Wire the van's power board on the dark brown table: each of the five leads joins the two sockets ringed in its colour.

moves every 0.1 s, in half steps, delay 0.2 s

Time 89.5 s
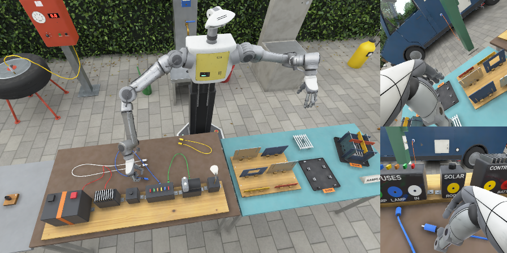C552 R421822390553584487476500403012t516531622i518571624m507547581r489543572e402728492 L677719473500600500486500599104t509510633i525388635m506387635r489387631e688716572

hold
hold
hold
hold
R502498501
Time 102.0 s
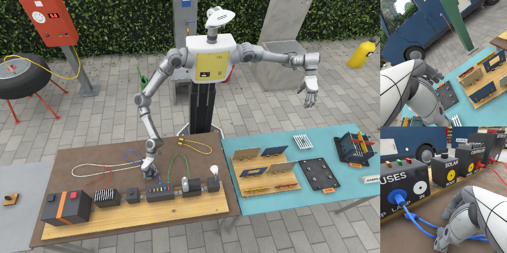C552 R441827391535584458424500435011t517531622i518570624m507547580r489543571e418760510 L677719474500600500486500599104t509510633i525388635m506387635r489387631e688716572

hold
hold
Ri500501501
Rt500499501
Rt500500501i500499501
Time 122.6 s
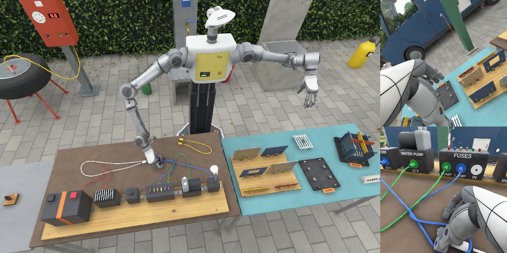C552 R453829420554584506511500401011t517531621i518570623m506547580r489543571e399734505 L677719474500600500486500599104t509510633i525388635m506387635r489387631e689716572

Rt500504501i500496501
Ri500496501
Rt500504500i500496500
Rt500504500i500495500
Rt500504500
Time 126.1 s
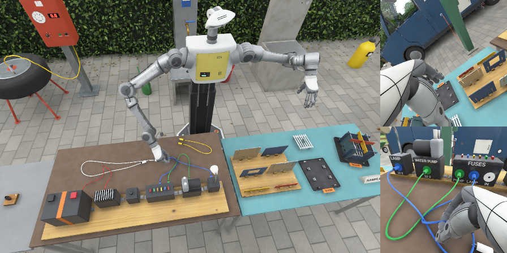C552 R466824424554584506511500401000t518543622i520556623m507549567r488547559e398734508 L677719474500600500486500599104t509510633i525388635m506387635r489387631e689716572

R507514505t501515494
Rt501515494
Rt501515494
Rt501515494
Rt501514494i503486492m500500501r500499500
Rt501508497i502492495m500499503r501498503
Rt499497500i500505499m500499504r500499505
Rt498489500i498513500m500499510r501497508
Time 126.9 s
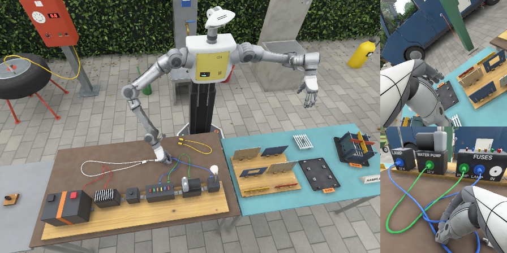C552 R469829425554584506511500401000t518543622i520556623m507549567r488547560e401739509 L677719474500600500486500599104t509510633i525388635m506387635r489387631e689716572

Rt498487501i498514501m500500507r500498508
Ri498510501m500500504r500498506
Rt499496501i499503501m500500502r500500503
Rm500500502
Rm500500502
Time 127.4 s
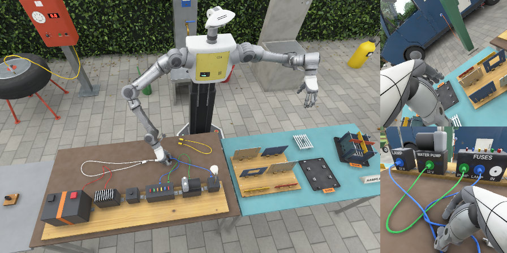C552 R469829425554584506511500401011t517532622i518570624m507548577r489543570e401739509 L677719474500600500486500599104t509510633i525388635m506387635r489387631e689716572

Rt500501500m500500502
R497496501
R496488500
R489476500m500500501
R478466500
R463464501500502500500
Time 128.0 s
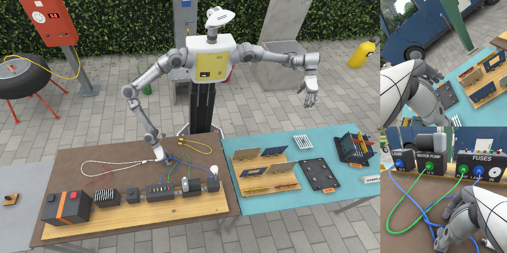C552 R468827425554584506511500401012t516531622i518571624m507547579r489543571e400739509 L677719474500600500486500599104t509510633i525388635m506387635r489387631e689716572

R440474505500504500500
R418486508500508500500
R407494508498510499500
R405498509500508500500
R415504504500506500500e492488514
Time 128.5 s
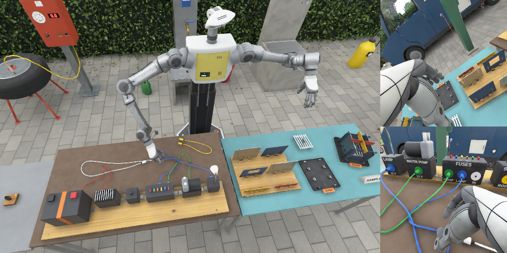C552 R453821425554584504506500400012t516531622i518571624m507547580r489543571e394730512 L677719474500600500486500599104t509510633i525388635m506387635r489387631e688716572

R428506499
R445508499500502500500
R463506497
R481504499
hold
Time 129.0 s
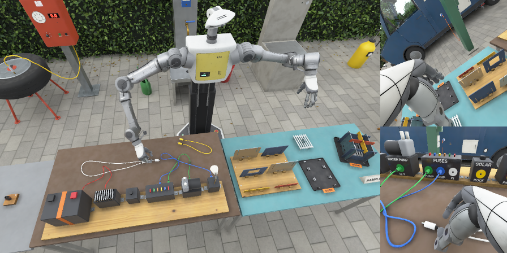C552 R434822425555584501502500400012t516531622i518571624m507547580r489543571e392726516 L677719474500600500486500599104t509510633i525388635m506387635r489387631e688716572

hold
hold
R510502502
R523506500500502500500
R536510501
R544516502500504500500
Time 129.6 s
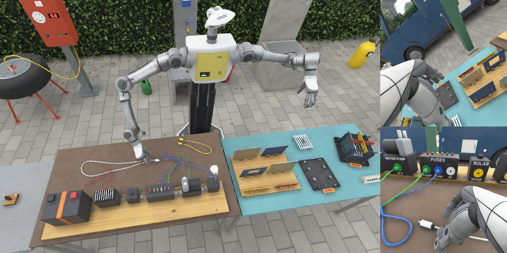C552 R433823425555584501502500400012t516531622i518571624m507547580r489543571e392727515 L677719474500600500486500599104t509510633i525388635m506387635r489387631e688716572

R535522503
R525526503
R512520502
R504514501
hold
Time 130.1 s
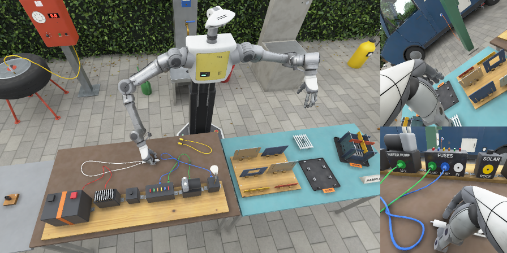C552 R442828425555584500500500400012t516531622i518571624m507547580r489543571e395734516 L677719474500600500486500599104t509510633i525388635m506387635r489387631e688716572

R499506504
hold
hold
Rt500501500i500498500
Rt501504500i501495500
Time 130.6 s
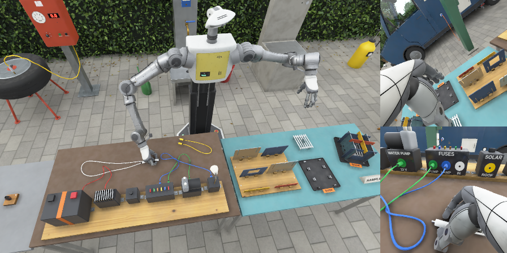C552 R443829425555584500500500400011t517531622i518570624m507547580r489543571e396735516 L677719474500600500486500599104t509510633i525388635m506387635r489387631e688716572

hold
Rt500504500i500496500
Rt500503501i500496501
Rt500503501i500496501
Rt500500501i500496501
Rt501510497i502490495m500500499r500500499
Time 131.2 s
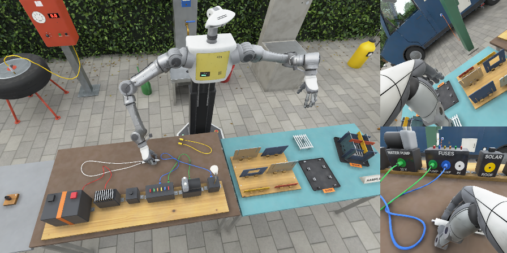C552 R443829425555584500500500400003t517536622i519564624m507547580r489543571e396735516 L677719474500600500486500599104t509510633i525388635m506387635r489387631e688716572

Rt502522490i504480487m500500496r500500497
Rt504532484i506473480
Rt503530485m500500497r500500497
Rt503530486m500500497r500500497
Rt504530486m500500497r500500497
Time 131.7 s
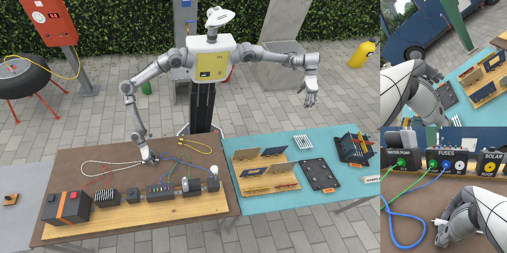C552 R443830425555584500500500400000t518538621i520561622m507547576r489543568e396735516 L677719474500600500486500599104t509510633i525388635m506387635r489387631e688716572

Rt504530486m500500497r500500497
R499504502t504530485m500500497r500501497
Rt504530485m500500497r500501497
R499502502t504530486m500500497r500501497
R499496502t504530486m500500497r500501498
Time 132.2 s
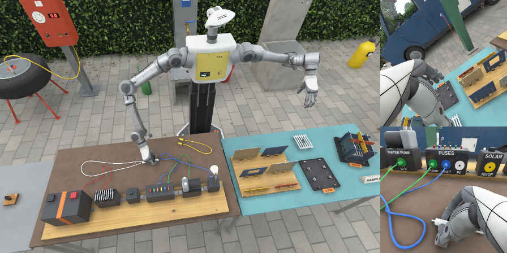C552 R443830425555584500500500400000t518538621i520561622m507547572r489544564e396735516 L677719474500600500486500599104t509510633i525388635m506387635r489387631e688716572

R500484500t504530485m500501498
R500466496500506500500t503528486i505475483m500501498r500501499
R498452489500514500500t502523490i504479488m500501498r500501498
R497448475501530498500t502518493i503484492m500501498
R497448463503542499500t501513495i502488494r499501499
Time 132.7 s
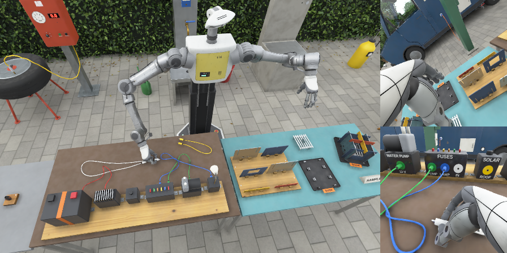C552 R442825424554584499497501400000t518539621i520561622m507548568r489546561e395733517 L677719474500600500486500599104t509510633i525388635m506387635r489387631e688716572

R497448456504550500500t501517493i503485491
R497450452504554501500t502520491i504481489m500500501e511526504
R497456450504556501500t503523490i505479487r500500501e520536493
R500466449503556499500t503526487i505476484e530546482
R499478451503556499500t503529486i506474482e540554472
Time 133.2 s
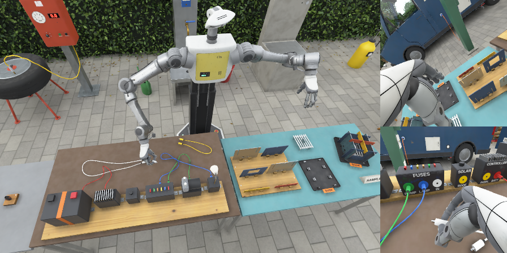C552 R441812412550584479456504410001t518538621i519561623m507549567r488547559e395735521 L677719474500600500486500599104t509510633i525388635m506387635r489387631e689716572

R499490452503554499500t503530485i506473481e548558463
R499498451503554499500t504530485e558562453
R500504449503556499500t503530484e566560444
R501512447503556499500t504530484
R501522447503556499500t504530484
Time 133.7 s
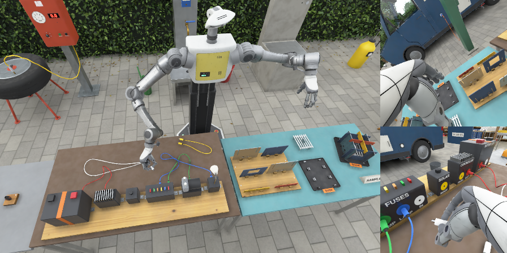C552 R440808398536584460418508443000t518539622i519561623m507549567r489547560e405748514 L677719474500600500486500599104t509510633i525388635m506387635r489387631e688716572

R502532449503552499500t504530484
R503534452503544499500t504530484
R504526455503530499500t504530484
R504514461500518500500t504530484e548502447
R504506474t504530484e527496463
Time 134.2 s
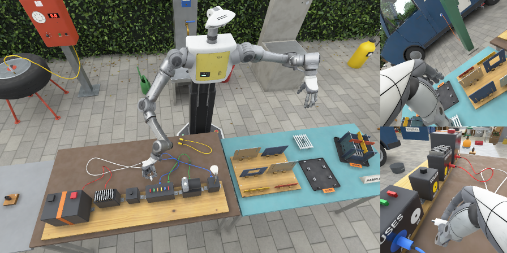C552 R440815385519585450402511481000t518539622i519561623m507549567r489547560e426761498 L677719474500600500486500599104t509510633i525388635m506387635r489387631e688716572

R502502484t504530484
Rt503525487i505477485
R498498499t502520491i504481489m500500498r500501498
R497498501500502500500t501515494i502486493
Rt501513495i502488494m500500499r500500499
